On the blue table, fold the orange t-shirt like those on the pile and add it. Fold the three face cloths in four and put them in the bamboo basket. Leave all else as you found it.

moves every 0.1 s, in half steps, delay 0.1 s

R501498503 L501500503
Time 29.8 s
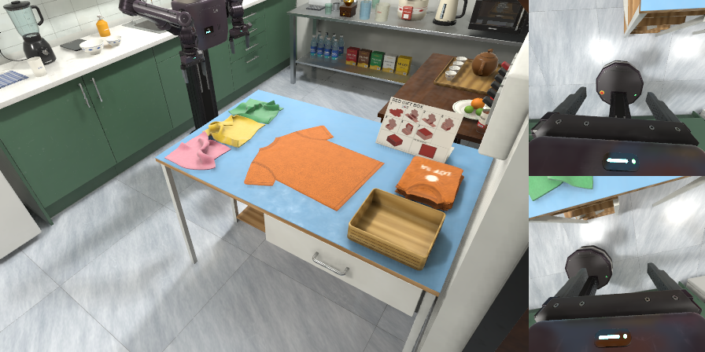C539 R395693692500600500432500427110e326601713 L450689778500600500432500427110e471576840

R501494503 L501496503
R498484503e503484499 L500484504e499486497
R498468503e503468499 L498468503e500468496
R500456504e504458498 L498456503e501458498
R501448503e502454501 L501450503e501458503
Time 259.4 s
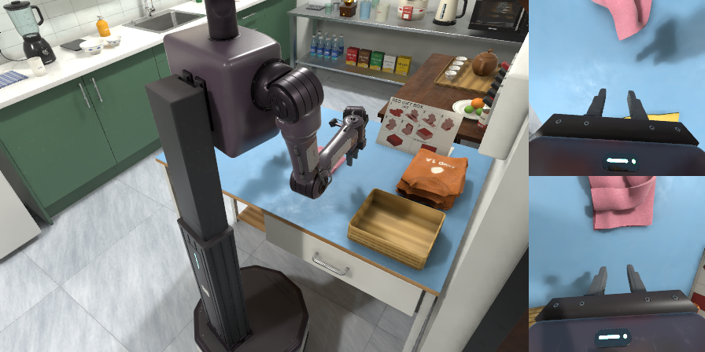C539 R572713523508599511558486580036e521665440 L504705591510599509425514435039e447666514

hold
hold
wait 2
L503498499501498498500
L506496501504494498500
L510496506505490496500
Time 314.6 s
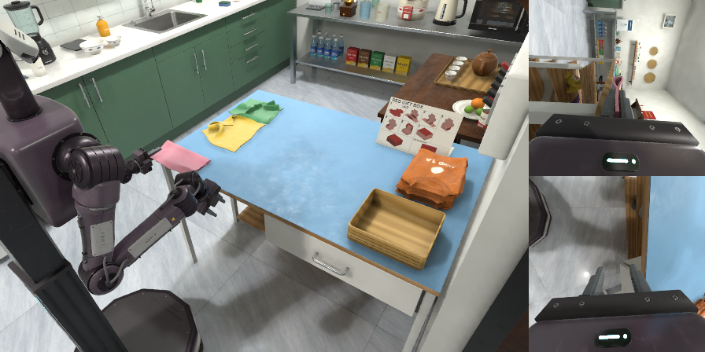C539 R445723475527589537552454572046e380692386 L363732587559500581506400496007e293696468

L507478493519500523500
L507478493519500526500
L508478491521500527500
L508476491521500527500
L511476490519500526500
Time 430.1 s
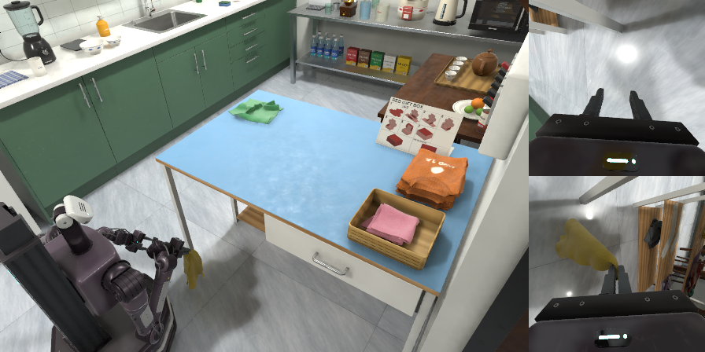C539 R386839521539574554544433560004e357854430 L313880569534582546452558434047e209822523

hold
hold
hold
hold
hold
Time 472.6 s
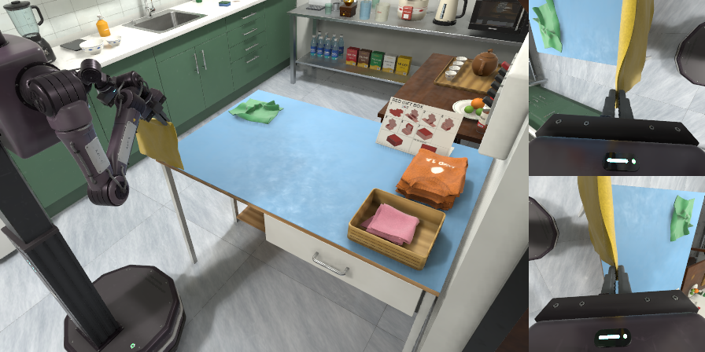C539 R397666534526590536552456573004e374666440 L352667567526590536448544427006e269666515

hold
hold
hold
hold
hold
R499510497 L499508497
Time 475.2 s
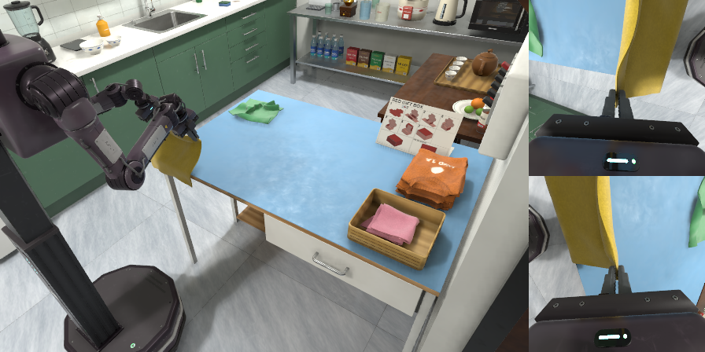C539 R416703560523592530555462574004e385663457 L372703593522593530444538426006e283663534

R523530531503502499500 L524530534502502497500
R522532530504502498500 L525530532504500498500
R522532530505502496500 L523532531505500496500
R520534529505500496500 L522534530505502496500
R521534527508500495500 L520534529506502494500
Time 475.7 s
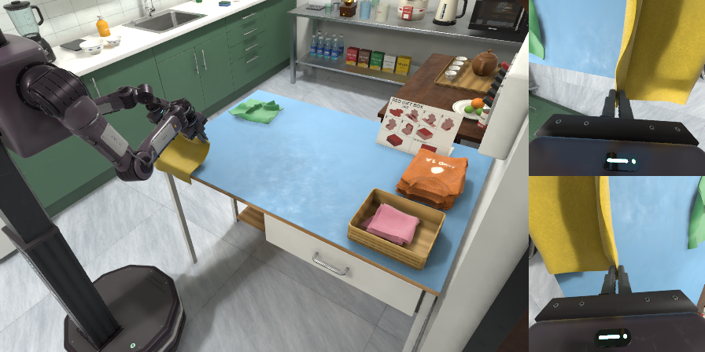C539 R423712569525591532556459572004e390661463 L379712603525591532445541428006e287659541

R519530523508502495500 L518530525506500494500
R513524517507502497500 L512524519508500495500
R507516511505502496500 L509516512
R505510508 L505512508504500498500
R503504502503500499500
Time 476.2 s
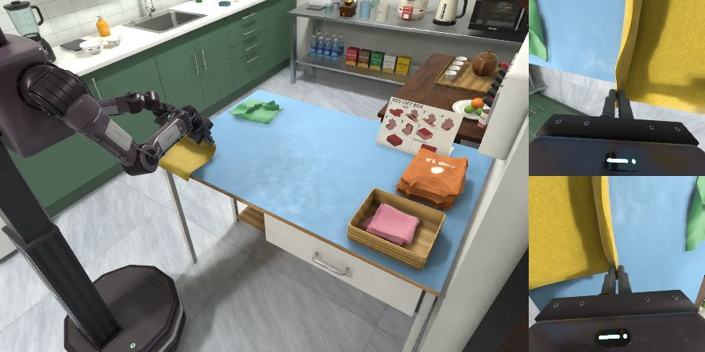C539 R427719575528589536555454570004e392659466 L383720609528589536446546430006e289657544

hold
R499498497501500498500
hold
R498498499
hold
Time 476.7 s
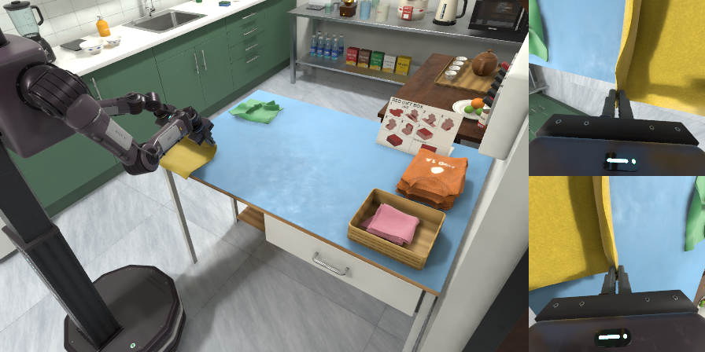C539 R427720575529588537554453570004e393659467 L384720609529588537446547430006e290657544

hold
hold
L499498497
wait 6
R498490496499500502500 L498488496497500501500
R495480492495500504500 L494478494496500502500
R493472489494500506500 L492472490494500506500
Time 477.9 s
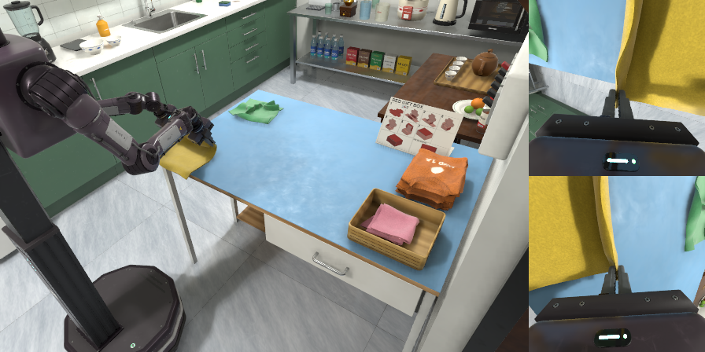C539 R427719575528589536554454570004e392659467 L384719609528589536446546430006e290657544

R490468486491500506500 L488468485491500506500
R485466482490500508500 L485464482489500507500
R482466480490500508500 L481468477489500507500
R479472473489500507500 L476472474490500508500
R476476471488500509500 L474476470489500510500
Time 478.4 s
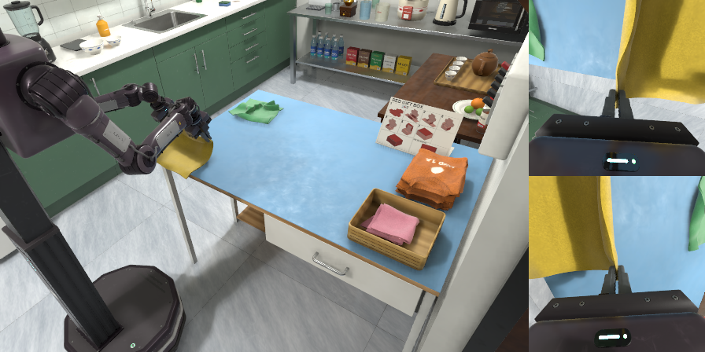C539 R424711571522593529557464574004e388660467 L380711604523593528443536426006e291659540

R472484469488500509500 L472484469488498509500
R475492468486498510500 L472494466488498509500
R474506470486498510500 L473506467486500510500
R474518470486500510500 L475516468485500512500
R476526471485500512500 L476524471485498512500
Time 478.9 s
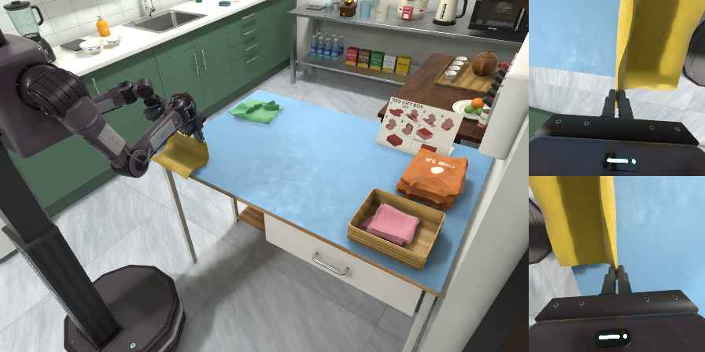C539 R417709563513598518559478578004e382662467 L373709596514598517441522422006e293661534

R479528473484500511500 L477528472486498510500
R478528475484498511500 L477528472485500512500
R479526473484498511500 L477526472485500512500
R477528472483500513500 L480528471483500513500
R479528473483500513500 L477528472483500513500
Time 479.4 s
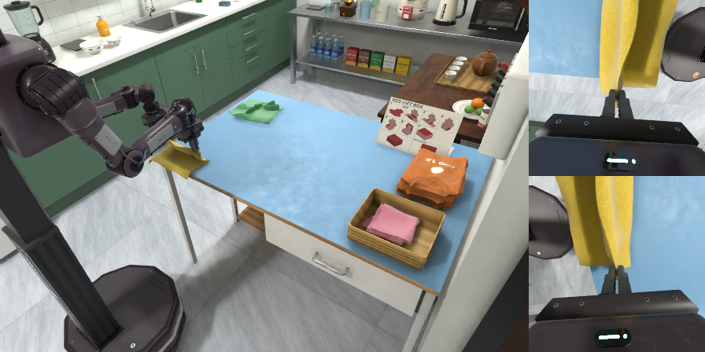C539 R411717556502600503559496580004e378662470 L367717588503600503440504420006e296661531

R481528474482500515500 L479528473482500515500
R480526476480500513500 L480528476482498515500
R484522481481500512500 L485522482483498513500
R489518484486500510500 L488516485486500510500
R493512489490500508500 L491512488490500508500
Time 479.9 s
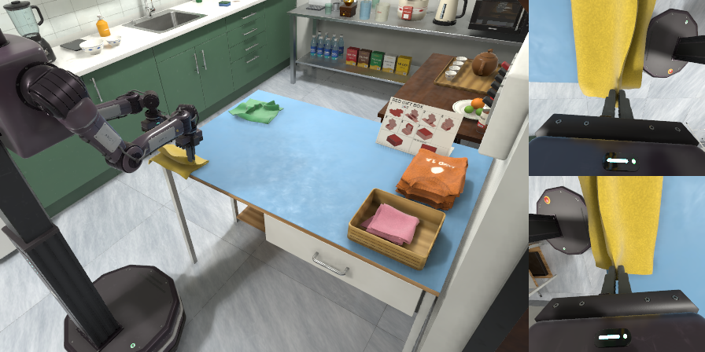C539 R406725550490599486559517579004e377660475 L362724583490598486442483421006e301659532

R494506491492500505500 L494506491492500505500
R496502495496500502500
hold
hold
hold
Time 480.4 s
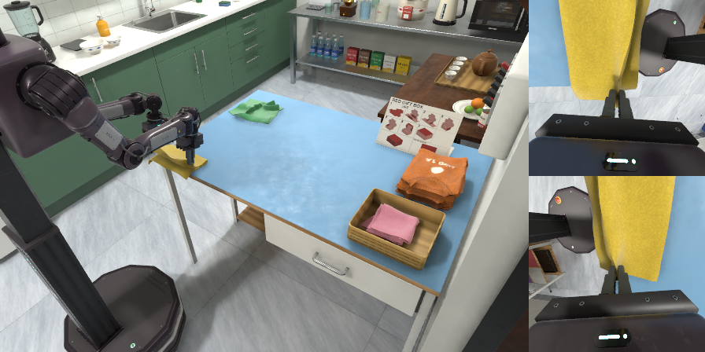C539 R406726549487597482558522578004e377659477 L361726581487597482442477422006e302658533

hold
hold
R501498498
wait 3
R502496501
R504494505500500500538 L498498499500500500536
hold
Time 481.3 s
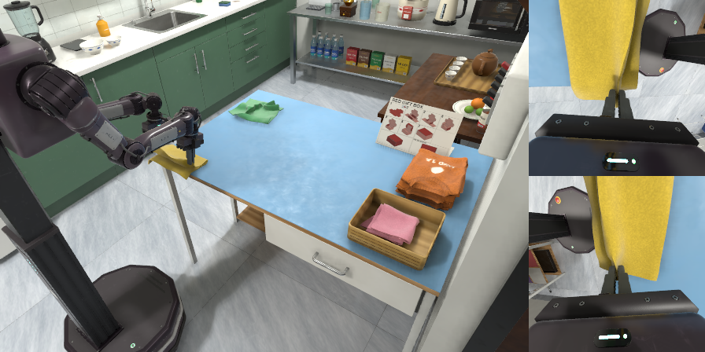C539 R406726549487597482558522578004e378658477 L361726581487597482442477422006e302658533

hold
hold
hold
hold
hold
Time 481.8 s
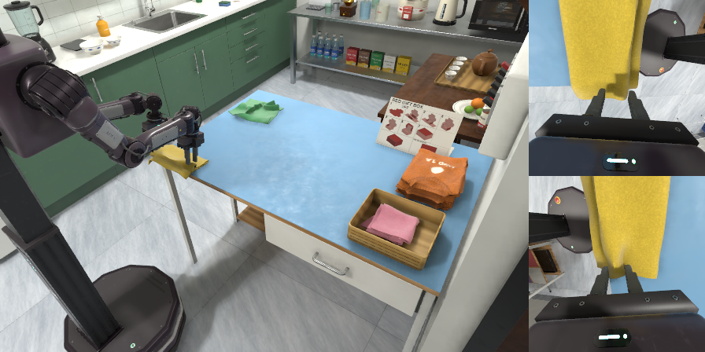C539 R406726549487597482558522578042e378658478 L361726582487597482442477422042e302658533

hold
R499496497 L499496497
R498490496505500496500 L498490496507500497500
R496484495510500492500 L494484494511500493500
R494478491516500489500 L494478491516500489500
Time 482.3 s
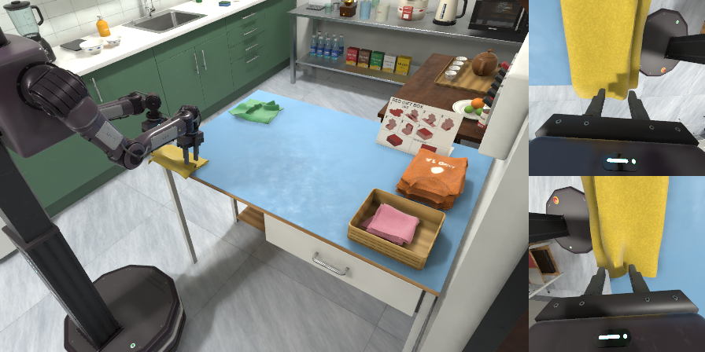C539 R406724549489598485559518579042e377660475 L361724581489598486441482421042e300660530

R495472492520498487500 L494474494520498487500
R499476494517498487500 L495476497518498485500
R498484499514500490500 L499484497515500488500
R500492500509500494500 L501492498
hold
